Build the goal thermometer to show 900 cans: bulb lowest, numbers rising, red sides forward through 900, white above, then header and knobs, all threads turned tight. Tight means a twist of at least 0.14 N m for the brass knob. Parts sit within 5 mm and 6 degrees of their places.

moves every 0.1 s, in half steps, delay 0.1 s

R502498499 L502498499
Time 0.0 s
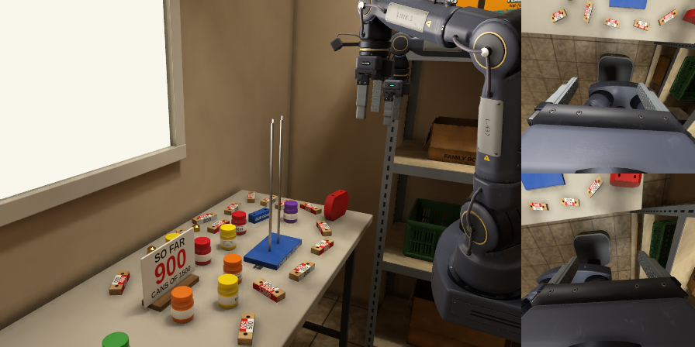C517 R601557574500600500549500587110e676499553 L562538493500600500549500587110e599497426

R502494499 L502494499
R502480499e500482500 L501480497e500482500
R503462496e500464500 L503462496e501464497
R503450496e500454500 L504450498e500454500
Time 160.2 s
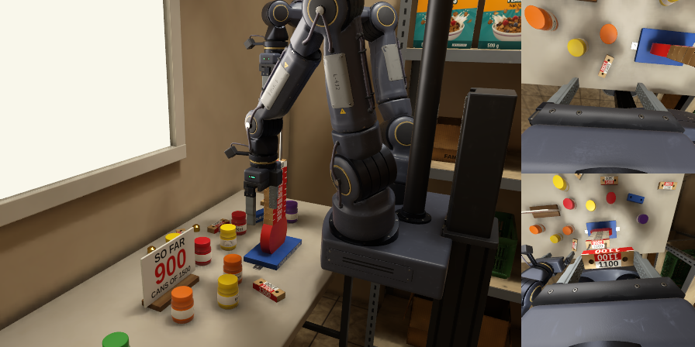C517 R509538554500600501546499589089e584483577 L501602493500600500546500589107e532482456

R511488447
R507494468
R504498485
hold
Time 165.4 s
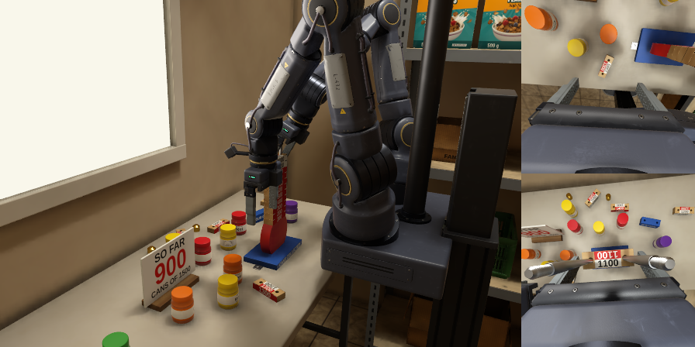C517 R510581544460589521546500589107e584482570 L501602493500600500546500589107e532482456

R511494495
R523486492
R543476487
R559472489
R577480511
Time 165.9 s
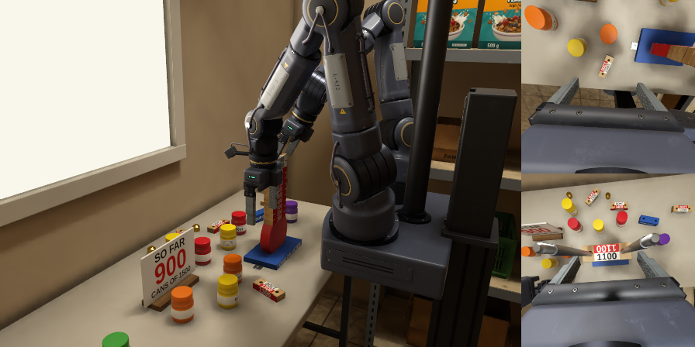C517 R515578543460589521546500589107e588481571 L501602493500600500546500589107e532482456

R587496542499500498500
R578522575498502495500
R557544597496502491500
R537558611494504487500
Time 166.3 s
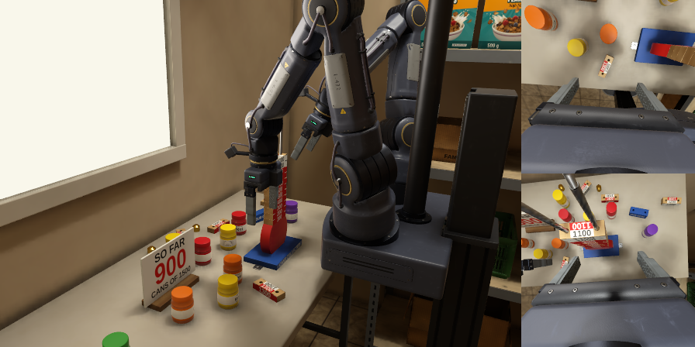C517 R531577550461590520546500589107e606482577 L502602493500600500546500589107e532482456

R520560612493504485500
R506558614493504485500
R496554616493504485500
R486552618493504485500
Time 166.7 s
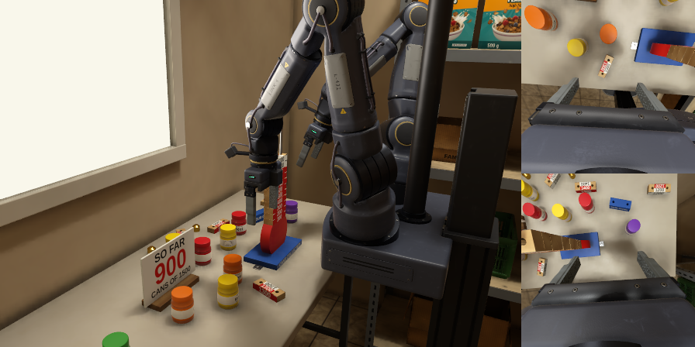C517 R536590574470594516548500588107e610483580 L501602493500600500546500589107e532482456

R477550618494504487500
R467546620494504487500
R461544618492504488500
R459542613492504488500
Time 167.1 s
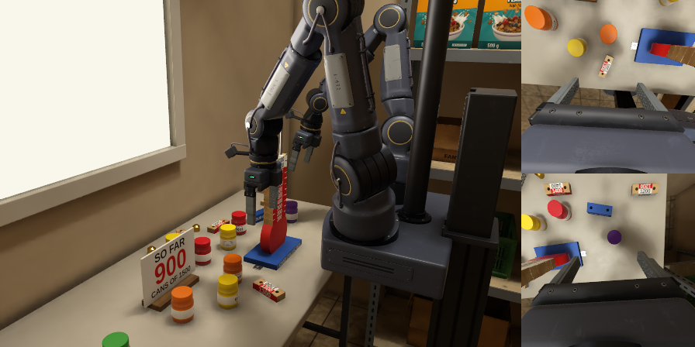C517 R531601599480597511551500586107e594485585 L501602493500600500546500589107e532482456

R456540610493504485500
R451544610493504485500
R451550606492504488500
R454558602492504488500e437584568
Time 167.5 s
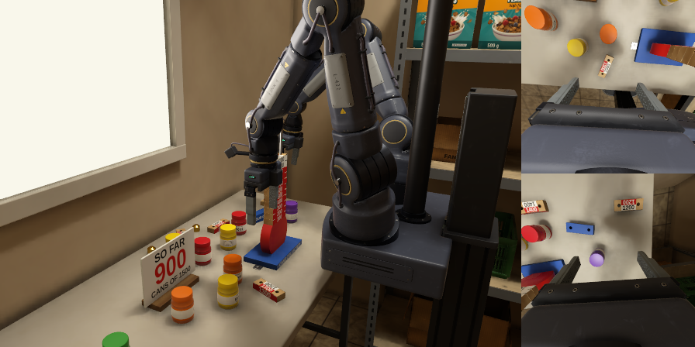C517 R522610623491599506553500585107e577495599 L501602493500600500546500589107e532482456

R457566599493504490500
R465574582497502493500
R471580566498502495500
R480574542
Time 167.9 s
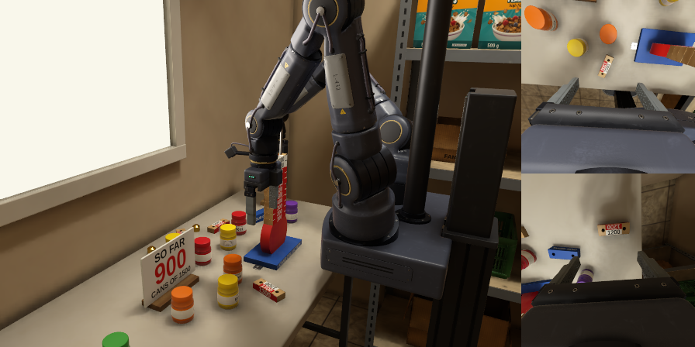C517 R513624644499600500555500583107e564514612 L501602493500600500546500589107e532482456

R488562523
R495542509
R499526503
hold
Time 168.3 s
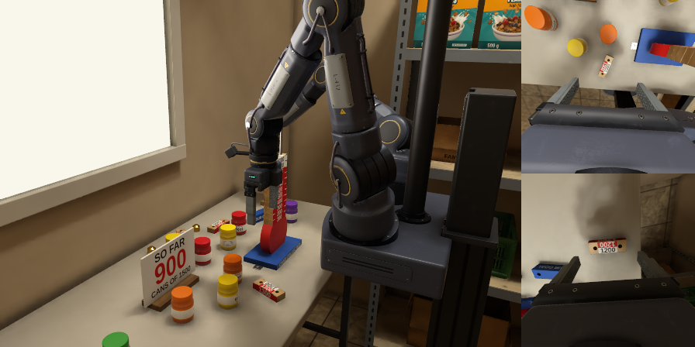C517 R510638650500600499556500583107e558527617 L501602493500600500546500589107e532482456

R501502497
hold
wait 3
R501496497
hold
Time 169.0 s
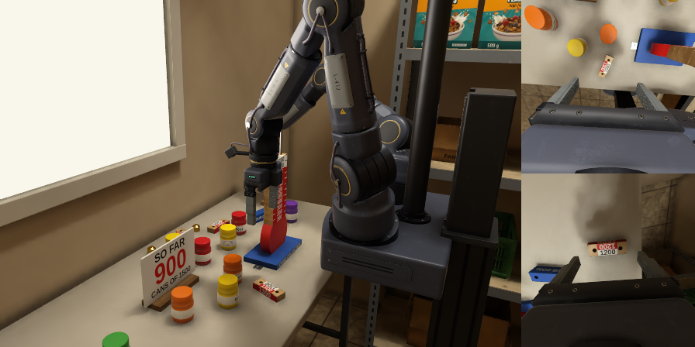C517 R510640650500600500556500583107e558528618 L501602493500600500546500589107e532482456

R499496498
hold
hold
hold
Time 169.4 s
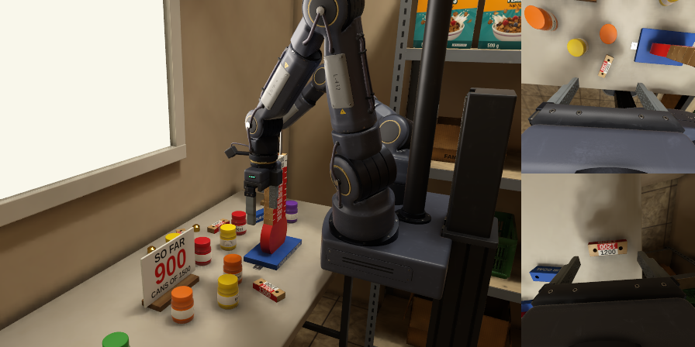C517 R509639650500600500556500583107e558528617 L501602493500600500546500589107e532482456

R501514497
R501532497
R502548499
R502552499
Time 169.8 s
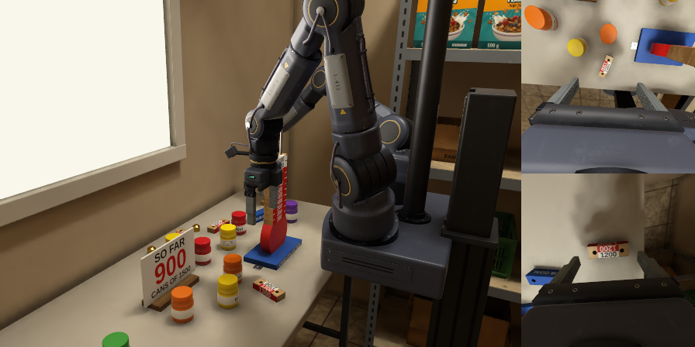C517 R509644650500600500556500583107e557530618 L501602493500600500546500589107e532482456

R503546497
R502534499
R502516499
hold
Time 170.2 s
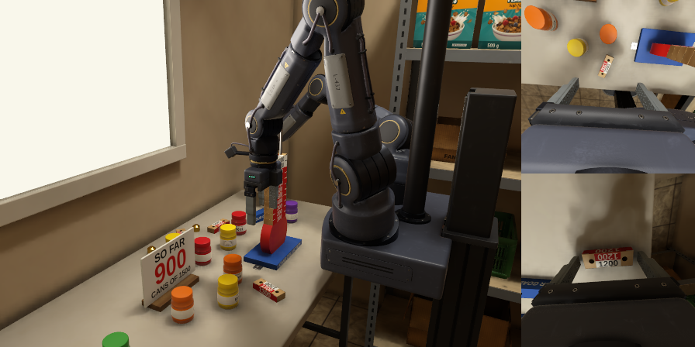C517 R510653650500600500556500583107e555537619 L501602493500600500546500589107e532482456

R499498498
R499498498500500500477
hold
hold
hold
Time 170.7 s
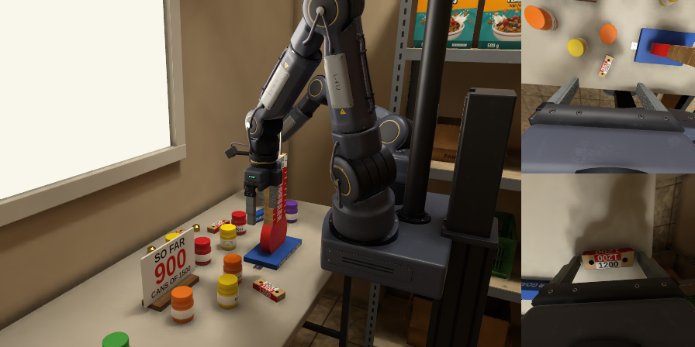C517 R509653650500600500556500583106e554538619 L501602493500600500546500589107e532482456

R502498499
hold
hold
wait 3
R501488497 L502514505
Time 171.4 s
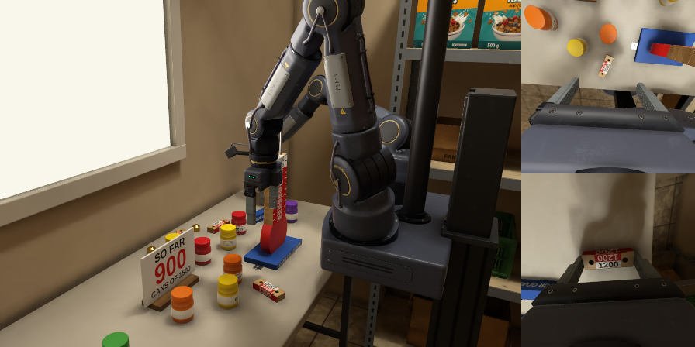C517 R509653650500600500556500583089e554538620 L501602493500600500546500589107e532482456

R501476497 L503528512500502500500
R501456497 L505540511500520500500
R503438492 L508542507500542500500
R502412484 L510538498500560500500
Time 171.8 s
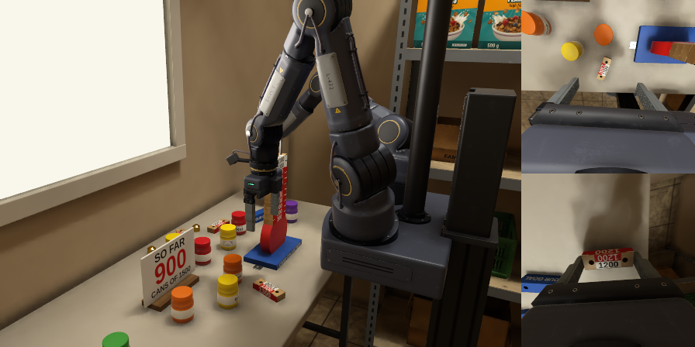C517 R510645650500600500556500583089e556531618 L502610496501600500559500581107e526483465

R502392475 L510532489500572500500
R501384464500498500500 L511524482501576502500
R501380453 L512522479501576502500
R501384445500498500500 L511524480500576500500
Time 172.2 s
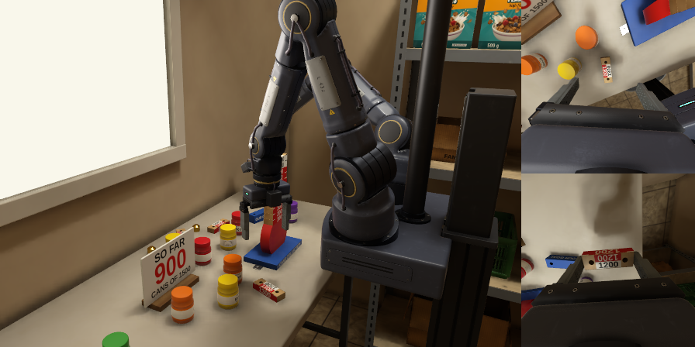C517 R509624644500600500555500584089e561518613 L504616493500600500589500545107e522485466

R502384437499496498500 L508526483500576500500
R504390430499496498500 L506528489500574500500
R503394424 L507528490500576500500
R501400420500496500500 L505528491500576500500
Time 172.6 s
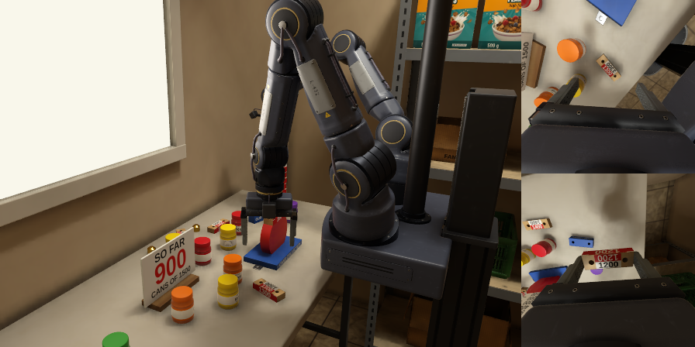C517 R510600631500600501553500585089e569502603 L505621490500600500600500490107e516488467

R501402416 L505530491500576500500
R503404411499496498500 L504532494500574500500
R503408409 L505536496500568500500
R501410405498496501500 L503546497500546500500
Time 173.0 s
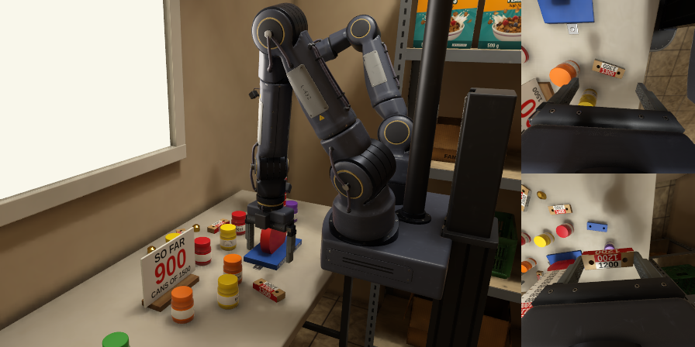C517 R510580612500600501551499586089e578491592 L506628489500600500579500439107e509492472

R503414404498496501500 L503554497500522500500
R505418404 L503544497
R503418400499498498500 L501528497501502502500
R502416394500496500500 L499514498
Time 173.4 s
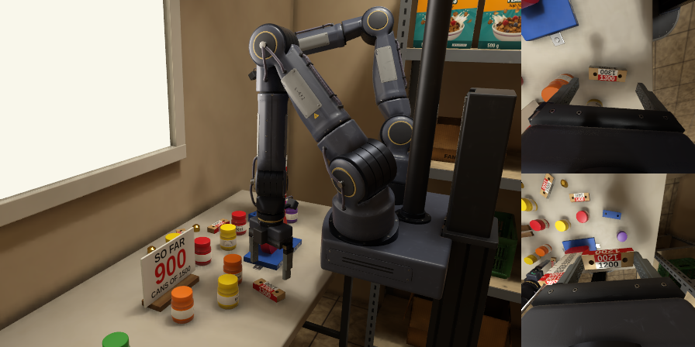C517 R510562592500600500549500587089e586486585 L507638489501600500568499427107e507501497

R502422394500496500500
R502428394
R503434391500496500500
R504442393
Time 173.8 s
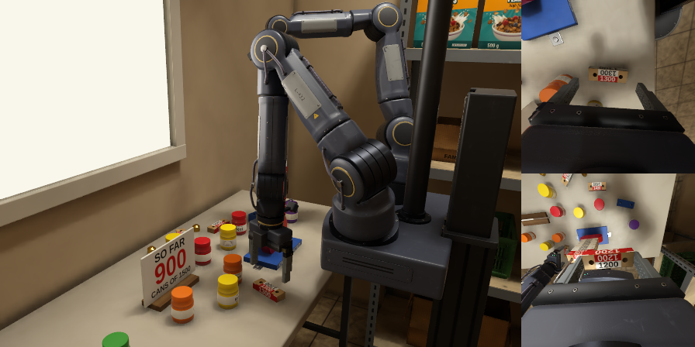C517 R511545570500600501547500588089e589484580 L506639488500600500568500427107e507504503

R502452398
R501466410
R503480428497500499500
R504490450
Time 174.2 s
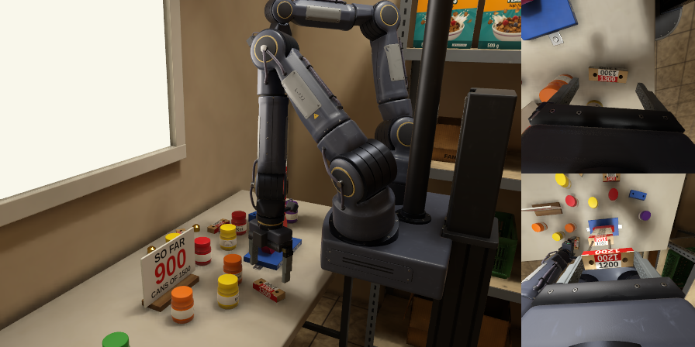C517 R511537549500600501546499589089e585483575 L506639488500600500568500427107e507504503

R503496468
R502498486
hold
hold
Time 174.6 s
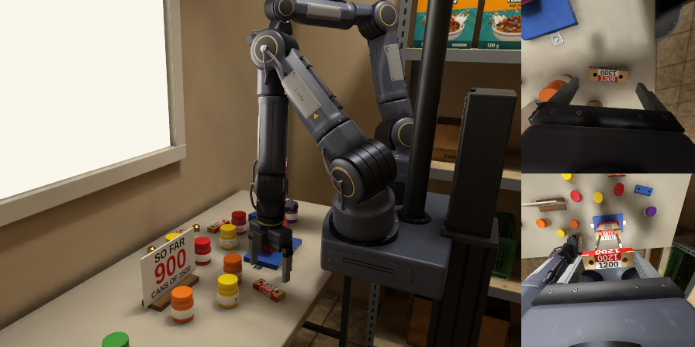C517 R511536544500600500546500589089e583483573 L506639488500600500568500427107e507504503

hold
hold
hold
R503500501
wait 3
R504518498
R504536498
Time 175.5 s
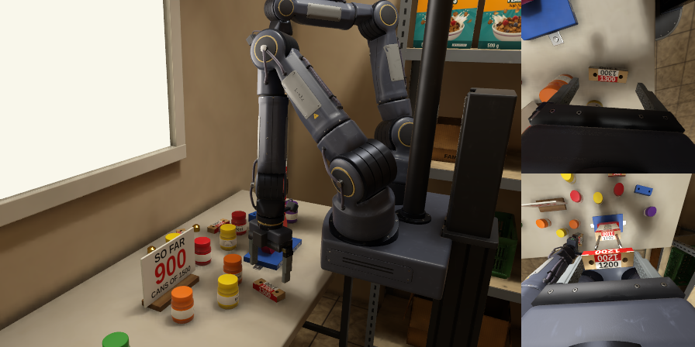C517 R511536544500600500546500589089e583483573 L506639488500600500568500427107e507504503

R503544501
R502542499
R502538499
R502532499
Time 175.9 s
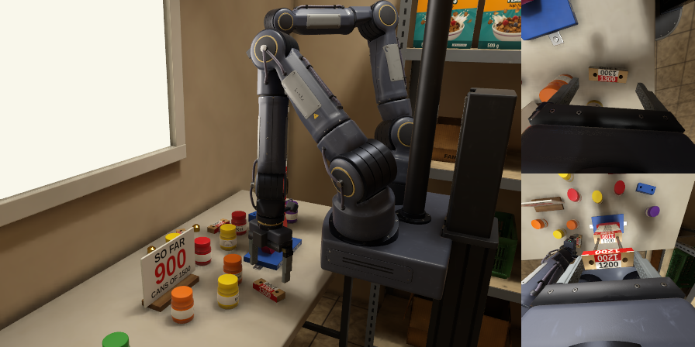C517 R511546544500600500546500589089e583483574 L506639488500600500568500427107e507504503

R502526499
R502520499
R502512499
R502508499
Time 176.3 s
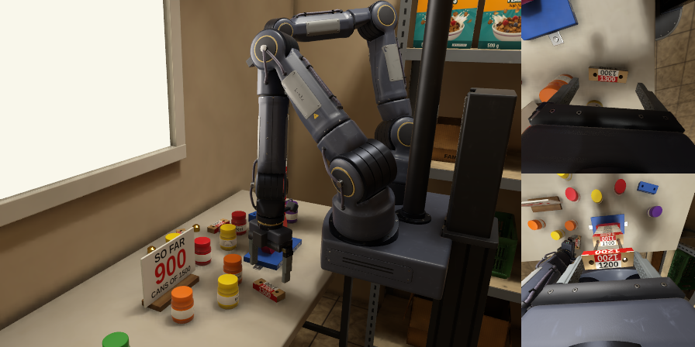C517 R511551544500600500546500589089e583483574 L506639488500600500568500427107e507504503

hold
hold
hold
R504508498502498505500 L502514499
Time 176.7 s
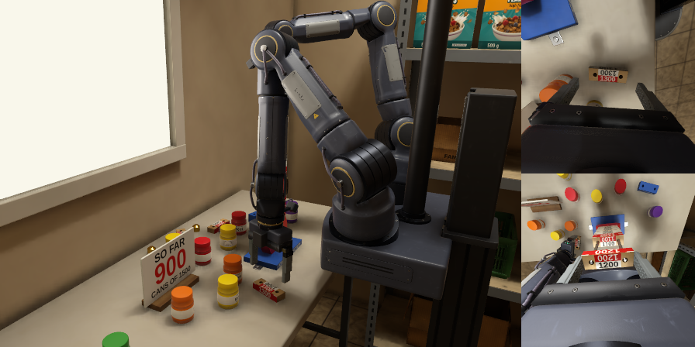C517 R511552544500600500546500589089e582483574 L506639488500600500568500427107e507504503

R504520498505498511500 L502532499
R503528501509500520500 L502548499
R501530502515500528500 L502554499e481574559
R500530500518500534500 L502546499e478560534
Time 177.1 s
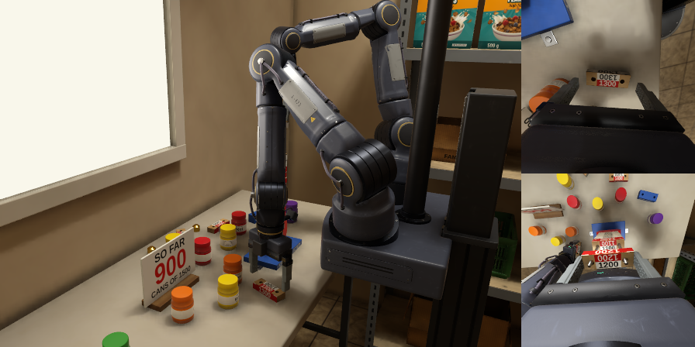C517 R511556544490599505546500589089e585482574 L506647488500600500568500427107e507513513

R500532500518500536500 L502534499500500500477e483542521
R500530500518500534500 L500518500e492522512
R500532500517500532500 Le497508503
R500536500511500524500
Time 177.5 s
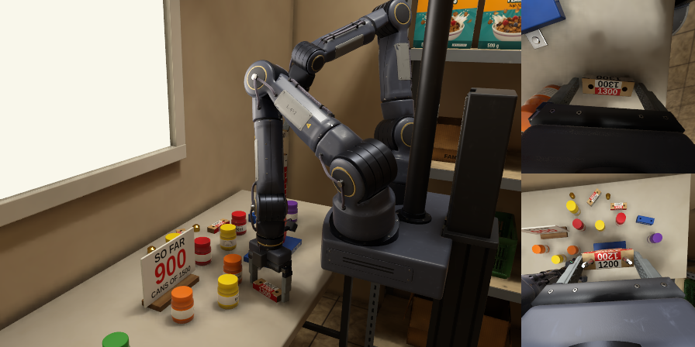C517 R510563544465592518546500589089e592481573 L506653488500600500568500427107e503522518

R500540500506498513500
R502542499500498500500
R502540499498500495500
R502534499498500495500e474504501
